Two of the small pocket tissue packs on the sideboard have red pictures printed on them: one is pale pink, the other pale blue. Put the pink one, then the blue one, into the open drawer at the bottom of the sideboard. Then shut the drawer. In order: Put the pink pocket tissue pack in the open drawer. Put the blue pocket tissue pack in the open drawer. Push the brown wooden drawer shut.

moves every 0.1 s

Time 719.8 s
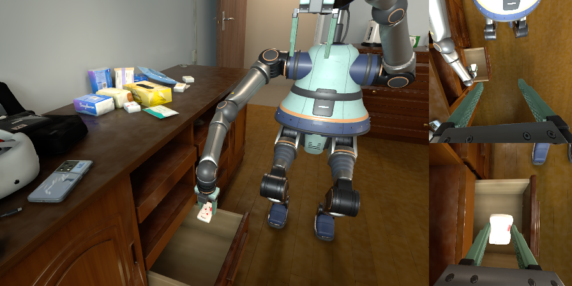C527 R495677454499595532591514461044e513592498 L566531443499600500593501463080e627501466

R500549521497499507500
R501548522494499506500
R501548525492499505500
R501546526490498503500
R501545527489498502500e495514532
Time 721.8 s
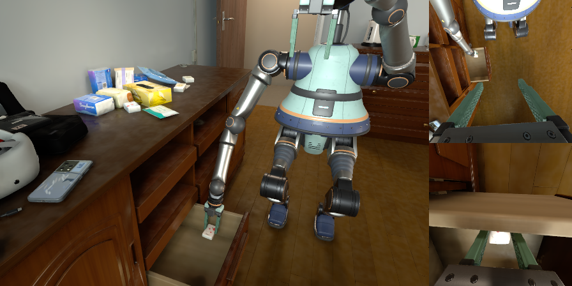C527 R498736487488599491591508460044e524615524 L566532443499600500593501463080e627501466

R500518500e500517500 L500518500e501517500
R500523500e504523497 L500522500e502520499
R499524500e505523495 L500523500e502520499
R500520500e497520502 L500519500e499521501
R500512499e493513506 L500512500e497516502
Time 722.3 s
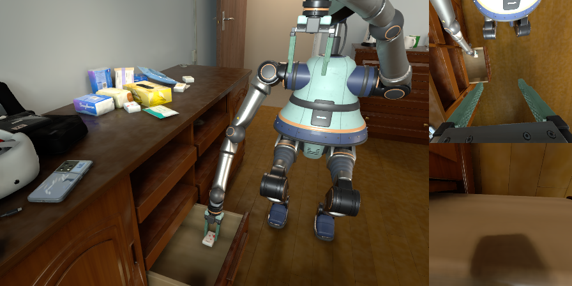C527 R498747487488599491591508460044e525626523 L566543443499600500593501463080e627512465

Le498507501
R500500500499500500500
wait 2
R500500500
hold
R500500500500500500520
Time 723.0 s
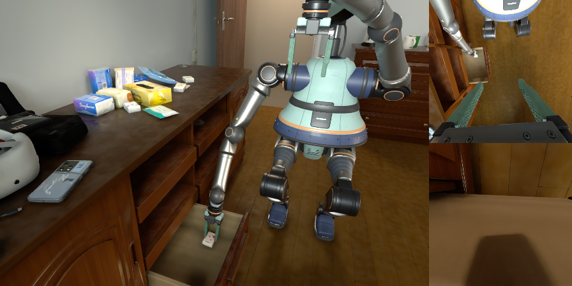C527 R498748487488599490591507460044e524627525 L566544443499600500593501463080e627513466

hold
hold
hold
hold
hold
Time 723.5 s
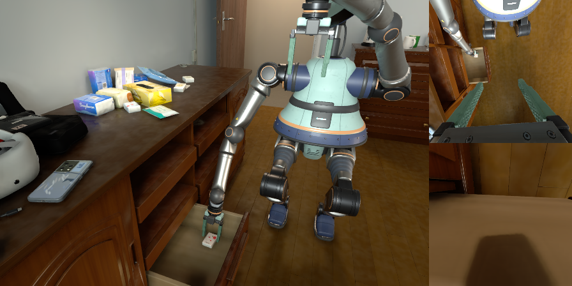C527 R498748487488599490591507460064e524627525 L566544443499600500593501463080e627513466

R499494497501500499500
R499481492502501497500
R498469484503502495500
R497462476504503492500
R497457468505505489500
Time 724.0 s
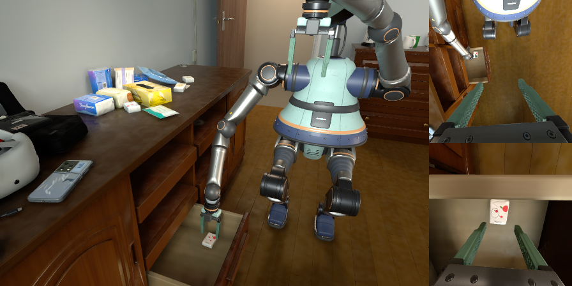C527 R497734479497600496590501457064e515621527 L566544443499600500593501463080e627513466

R498456467506506489500
R498456466506507490500
R497456466506507491500
R497456467505508492500
R497455469505509493500
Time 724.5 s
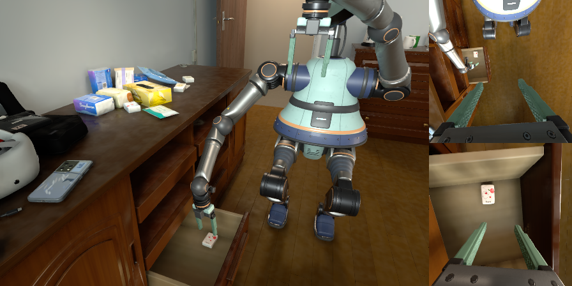C527 R495712463512599505584492446064e510613515 L566544443499600500593501463080e627513466

R497454470505510495500
R497453471505511497500
R496453473504512498500e495478479
R496451475504512499500
R496451477504512501500
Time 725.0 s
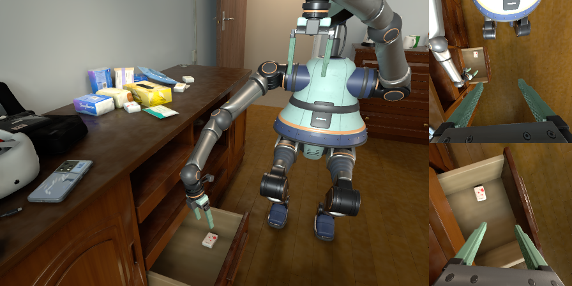C527 R493686447519598510570493429064e508602503 L566544443499600500593501463080e627513466

R497450477503513502500
R496448478502514503500
R495447481502514504500
R494448482501514504500
R494448483501515505500
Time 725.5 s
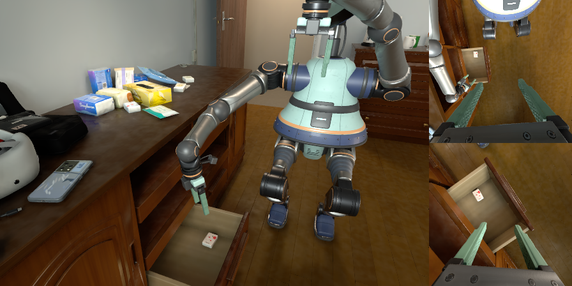C527 R490655435515599508547500412064e505591498 L566544443499600500593501463080e627513466

R493447484500516505500e495474493
R493446486500516506500
R490447489500517506500
R490447489499517507500
R489448491498517507506
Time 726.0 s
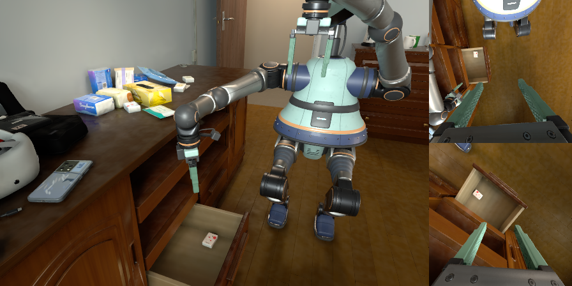C527 R485626429505600504517503402064e503577495 L566544443499600500593501463080e627513466

R487450494497517507500
R484450497497518507500
R482453500497518506500
R480455503496517506500
R477457507495517507500
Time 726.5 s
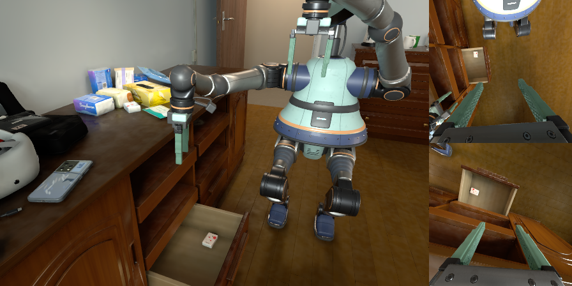C527 R476600429492600497484496401070e502565494 L566544443499600500593501463080e627513466

R473460511495518506500
R469464516495518506500
R465468522495517505500e490481515
R461473527496516505500
R460478532496516504500
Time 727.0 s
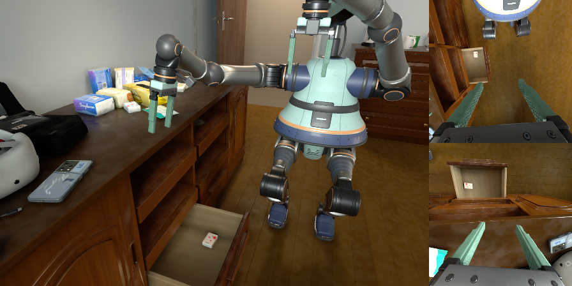C527 R460584438482598493457486411070e498556501 L566544443499600500593501463080e627513466

R460483537497515503500
R462487539498513502500
R463491542500512502500
R465494544502511502500
R468496546503510501500
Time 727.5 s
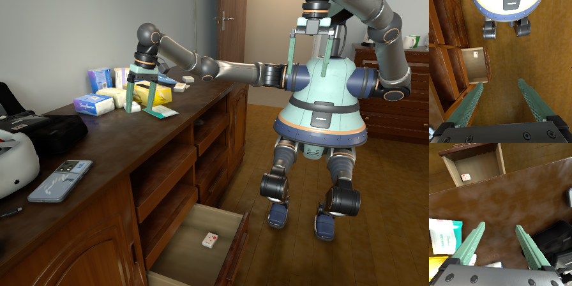C527 R437577462476597497436482425070e493553511 L566544443499600500593501463080e627513466

R471498548504510501500
R473499551506510501500
R475500553507509500500
R479500554509509500500
R483500553510508500500
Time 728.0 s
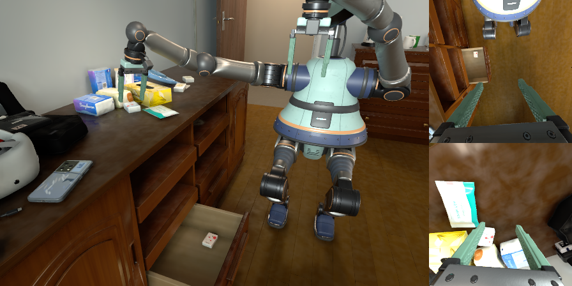C527 R425576488476597511425489435070e491550519 L566544443499600500593501463080e627513466

R487499548510507500500
R491500539509506500500
R494500530507504500500
R497500519505503500500
hold
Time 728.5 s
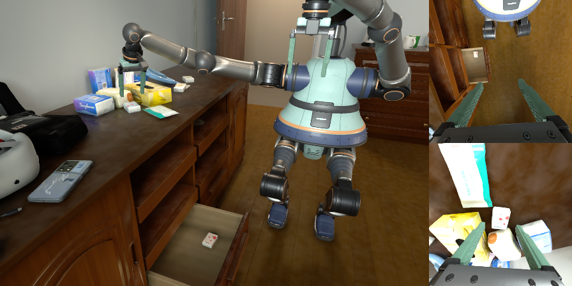C527 R421576507479594527418498442070e490549523 L566544443499600500593501463080e627513466

R500499501
hold
hold
R499508501497500499500
R498517504494500497500
R496527507495500497500
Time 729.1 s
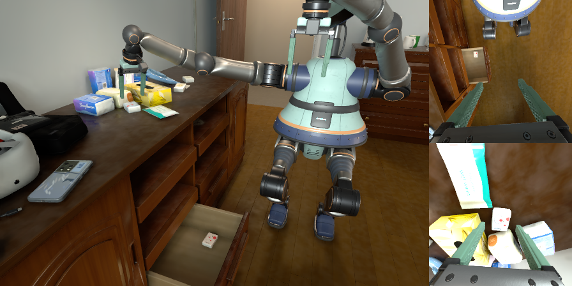C527 R420580508481595523418497442070e489551525 L566544443499600500593501463080e627513466

R495530505497500498500e495516517
R495527505e496513516 Le500500500
R497519504
R499511502
hold
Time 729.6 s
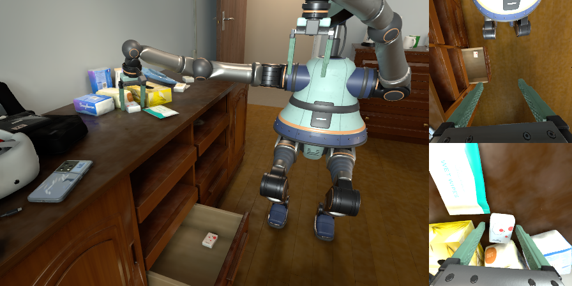C527 R418592510482596521418498442070e488557531 L566544443499600500593501463080e627513466

hold
R500500500500500500473
hold
hold
hold
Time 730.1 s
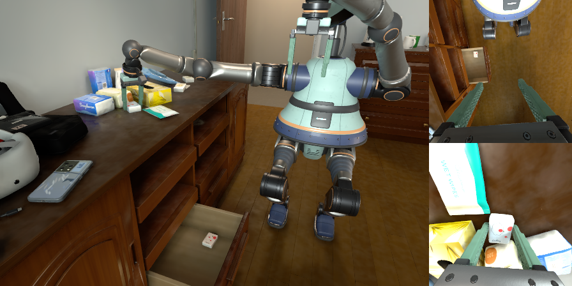C527 R418592510482596521418497442052e488557532 L566544443499600500593501463080e627513466

hold
hold
R500498499
R501487498
R502476498
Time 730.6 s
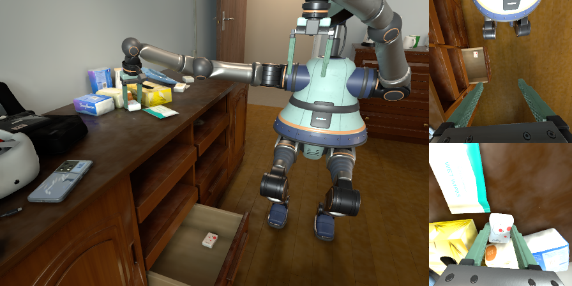C527 R418590510482596521418498442043e488556530 L566544443500600500593501463080e627513466

R502472498
R501477498500499500500
R501486498
hold
hold
hold
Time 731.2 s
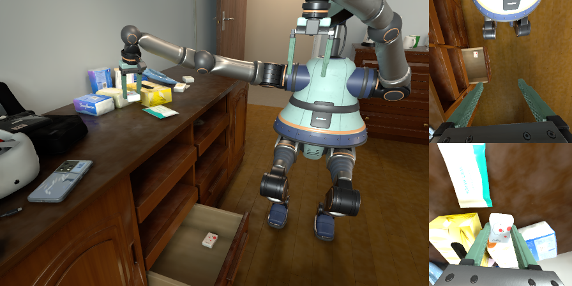C527 R419580509482596520419497442043e490549525 L566544443499600500593501463080e627513466

hold
hold
hold
hold
hold
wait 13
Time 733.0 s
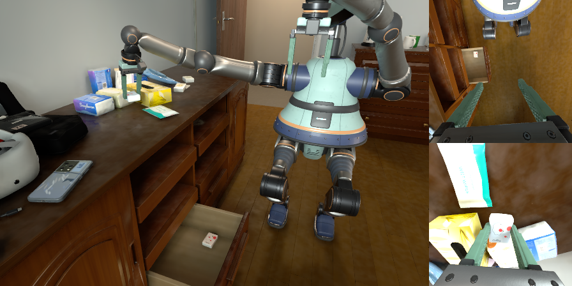C527 R419580509482596520419497442043e490549525 L566544443499600500593501463080e627513466

hold
hold
hold
hold
hold
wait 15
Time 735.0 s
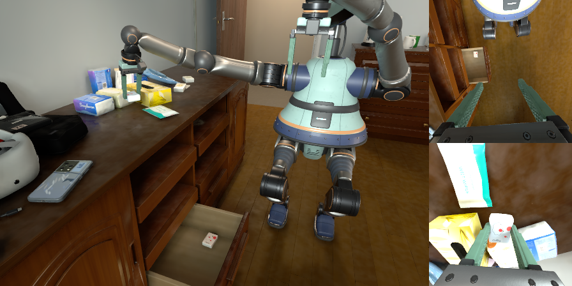C527 R419580509482596520419497442043e490549525 L566544443499600500593501463080e627513466

hold
hold
hold
hold
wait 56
R500501493497498502500
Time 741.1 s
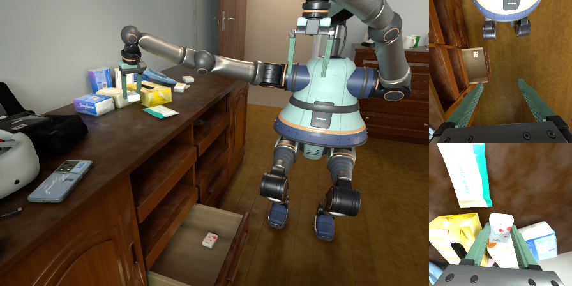C527 R419580509482596520419497442043e490549525 L566544443499600500593501463080e627513466

R501503484494495505500
R506503474491492507500
R512501466489490508500
R519498459489489508500
R526495455489488508500
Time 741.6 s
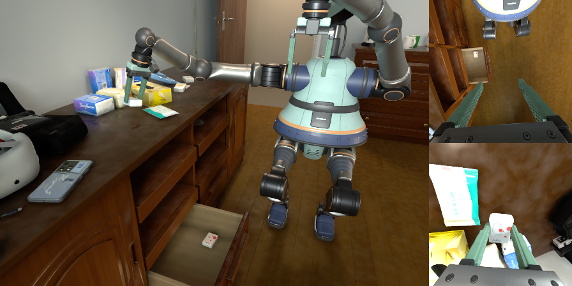C527 R426581491467594499432475431043e487559537 L566544443499600500593501463080e627513466

R532493453490488507500
R535491455492489506500
R538491455494489505500e500501496
R538492458496489504500e500498491
R540494459498489503500e501498487
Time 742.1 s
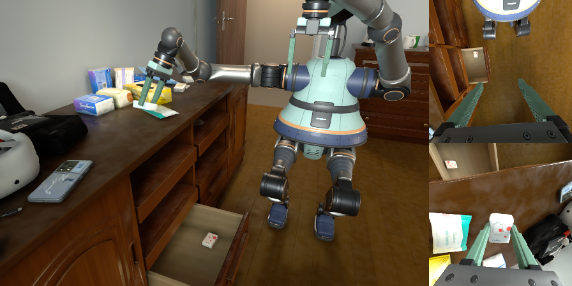C527 R445577468460589481451461422043e487561538 L566544443499600500593501463080e627513466

R542496460499489502500
R543498461501489502500
R543502463502488501500
R542510465505487500500
R541516467507487500500
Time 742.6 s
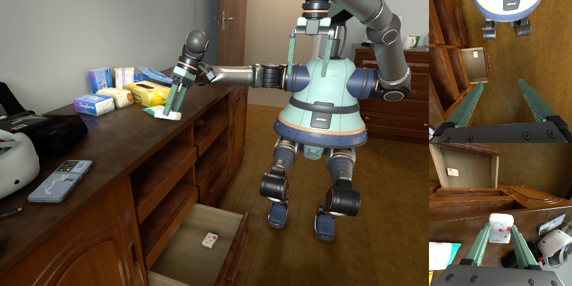C527 R468579448462590476470464412043e488561525 L566544443500600500593501463080e626514466

R538524471510486500500
R533531476511485499500
R527537481512485498500
R523541485513486498500
R518544489513486498500e507509483
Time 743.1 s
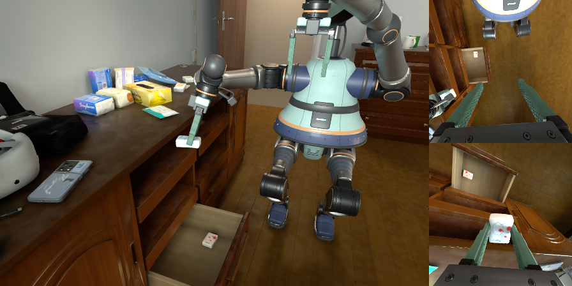C527 R483595437469594486493483402043e492566511 L566544443499600500593501463080e627514466

R515545493513486498500
R513547496513486497500
R511550498513487496500
R509551500513487496500
R508552502512486495500
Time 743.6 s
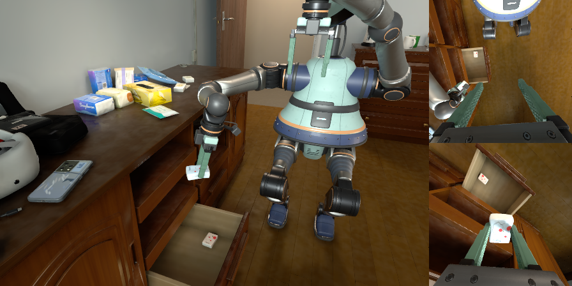C527 R490624435476597505520510403043e496574504 L566544443499600500593501463080e627513466

R508554504512486495500
R507554505511486494500e509516490
R506556507510486494500
R505555509509487494500
R505555511509487494500
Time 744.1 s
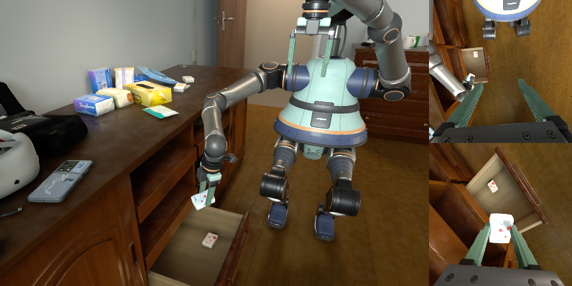C527 R493651439483597518544524413043e502584499 L566544443499600500593501463080e627513466

R505554511508487493500
R505555514507487493500
R506554515505487493500
R506553517503488493500
R506553518502488493500
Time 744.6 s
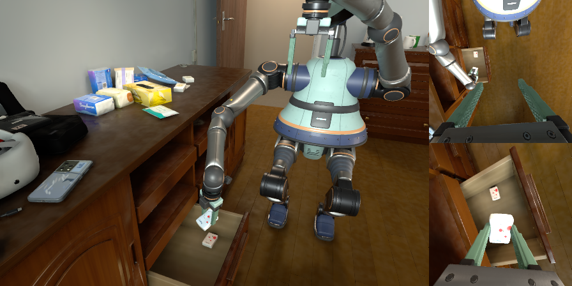C527 R496683447492596527568525431043e509597497 L566544443499600500593501463080e627513466

R507552520500488494500
R509549521498489494500e505518511
R509549524496489495500
R509548525495489495500
R511547527493489495500
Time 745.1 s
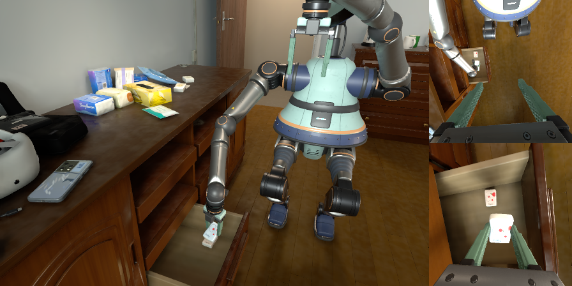C527 R502710460497598521583514447043e513608503 L566544443499600500593501463080e627513466

R511545528492490496500
R512544529490491497500
R514544529489491497500
R514544529488492498500
R514543528488493498500
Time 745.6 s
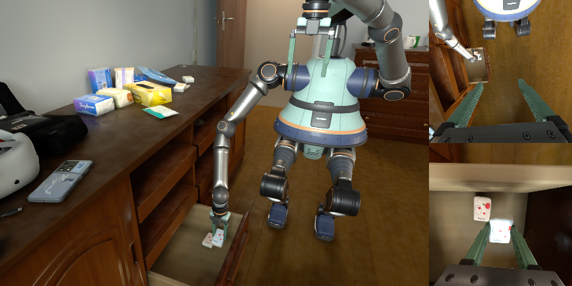C527 R509734476500600502592500460043e514618519 L566544443499600500593501463080e627513466

R511537524490495499500
R510533518492496500500
R507525510494498500500
R504517506497499500521
R501508502
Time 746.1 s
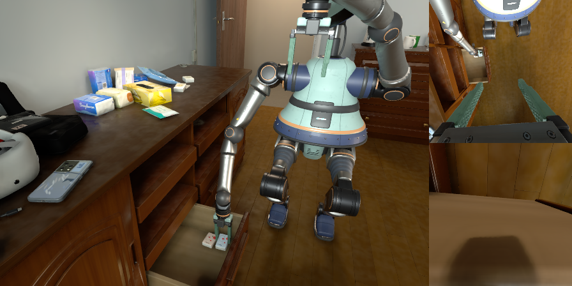C527 R513748483502600491594495465053e523626523 L566544443499600500593501463080e627513466

hold
hold
R500500500
hold
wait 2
R496486497502498500500e480489503
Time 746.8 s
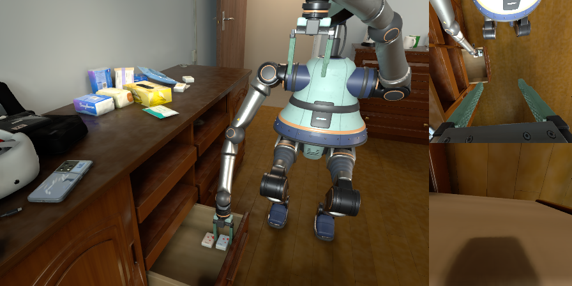C527 R513748483502600491594495465064e524627523 L566544443499600500593501463080e627513466

R490472494504496501500e466479505
R482464491508493503500
R480463486511489504460
R481464481511486504460
R484466479511484504460
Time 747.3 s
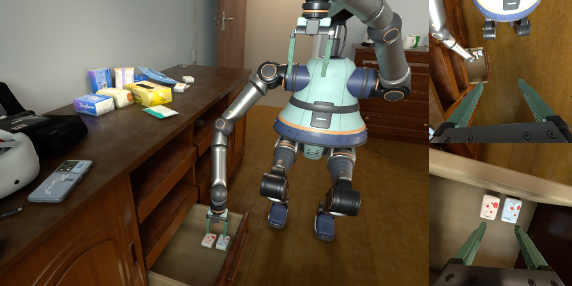C527 R503729476495600507598506484064e511616520 L566544443499600500593501463080e627514466

R491468478509483504500
R497469477507483505500
R504469476505482505500
R510470475504482505460
R514471475503481505460e498486483
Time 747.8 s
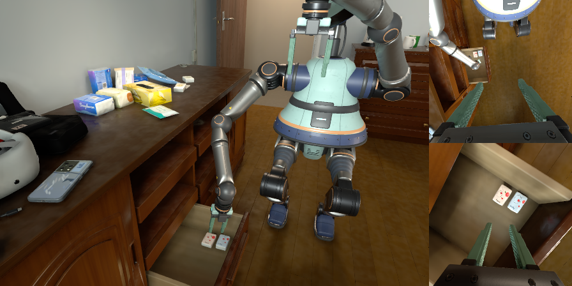C527 R504713464483598514598515514040e509609511 L566544443499600500593501463080e627514466

R518473475502482505460
R521475475501482506500
R523478476501482506500
R525482476501482506500
R527487476500482507500
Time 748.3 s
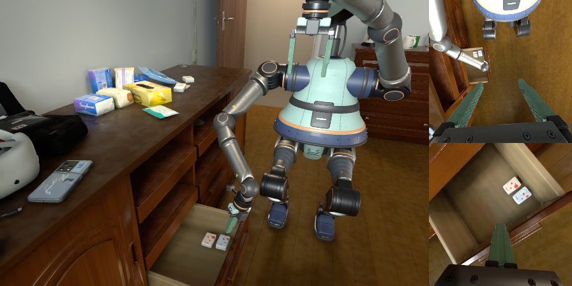C527 R516700450467594507583525549000e511604501 L566544443499600500593501463080e627513466

R528494477499482508500
R528503479498483508500
R527516482497484509500
R527528484497484510500
R523538488497485510500
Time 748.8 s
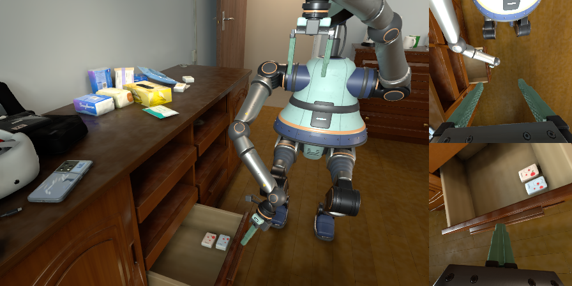C527 R531707439452587491559540571000e526610492 L566544443499600500593501463080e627513466

R516540491497487510500
R510535494497490508500
R506526496498493506500
R501513498499496503500
R501505500
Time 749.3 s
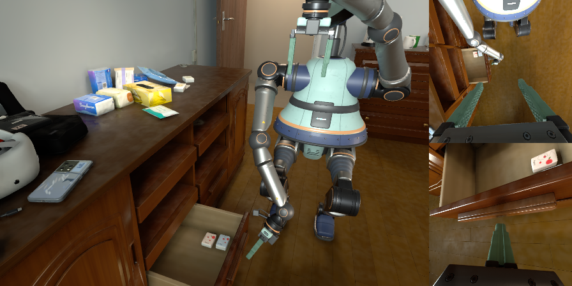C527 R535721436445581480543548576000e547620492 L566544443499600500593501463080e627513466

hold
hold
R491500503
R482500506500500501500
R474500510e478495503
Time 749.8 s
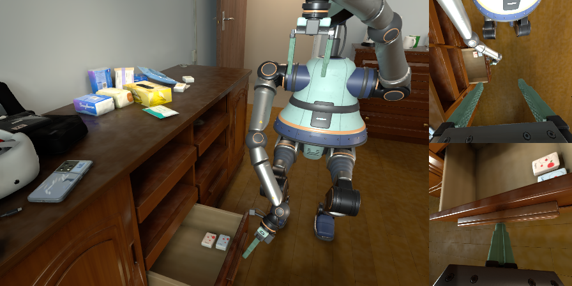C527 R532721438445581479543548576000e544620493 L566544443499600500593501463080e627513466

R468500513e473494504
R450500519501502503500
R443501522502502504500
R442501522
R442501523
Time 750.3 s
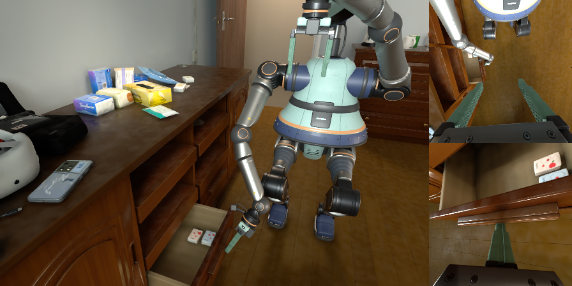C527 R512721445445581479542548577000e529617497 L566544443499600500593501463080e627513466

R441501523502502504500
R442501523
R444501522
R445501522501502503500e485496510
R450501520501502504500
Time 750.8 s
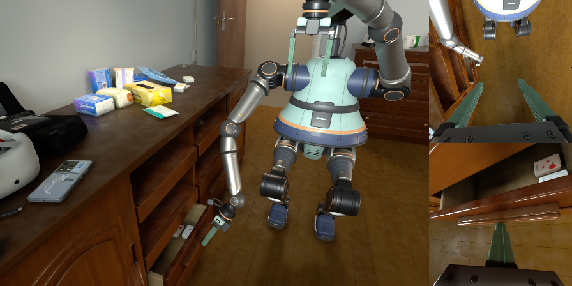C527 R488721454443580480541548578000e517614505 L566544443499600500593501463080e627513466

R454500519
R461500517
R466500515502502503500
R473500512
R479499510
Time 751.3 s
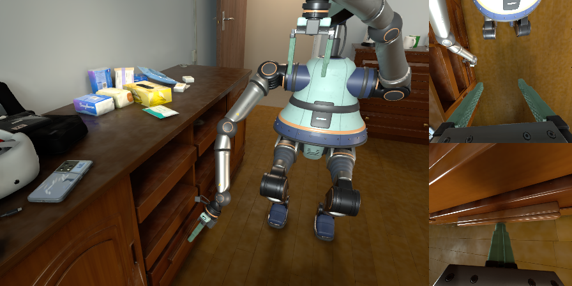C527 R476722459442579481540548578000e515613508 L566544443499600500593501463080e627513466

hold
R488499507
R489499506
hold
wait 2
R489499506
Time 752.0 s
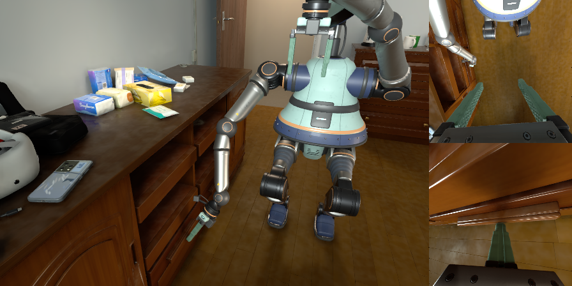C527 R474722460442579481540548578000e514613508 L566544443499600500593501463080e627513466

R487499507
R485499508
R485499508
R486499508
R486499508
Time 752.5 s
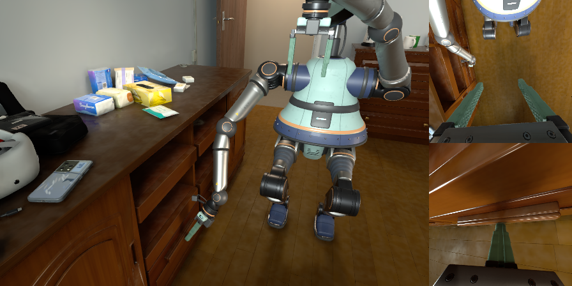C527 R473722460442579481540548578000e514613509 L566544443499600500593501463080e627513466

R485499508
R485499508
R484499509
R482499509
R480499510
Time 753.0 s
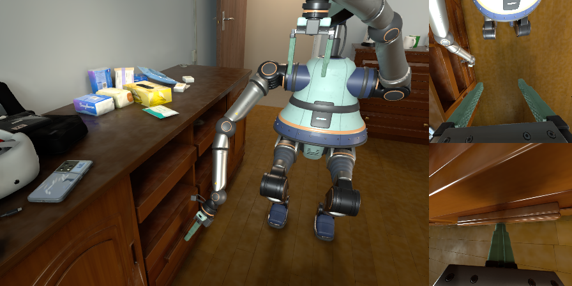C527 R472722460443580480540548578000e513613509 L566544443499600500593501463080e627513466

R500500500500500500500
hold
hold
hold
hold
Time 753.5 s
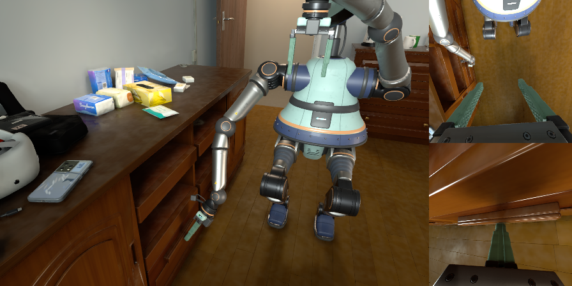C527 R472722460443580480540548578000e513613510 L566544443499600500593501463080e627513466

hold
R510499496
R521497492500500500540
R529492488500500500540
R531487488500500500540
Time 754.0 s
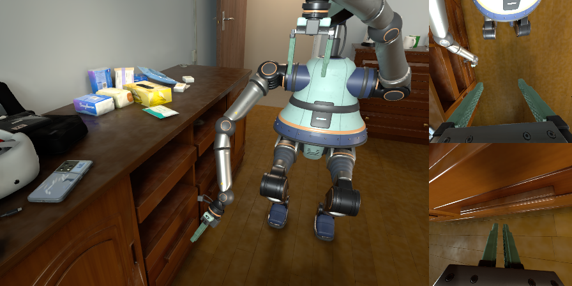C527 R481719457443580480540548578015e513612508 L566544443499600500593501463080e627513466

R529484488500500500540
R524484489500500500540e496490493
R518486492500500500540
R513489495500500500540
R506494498500500500534
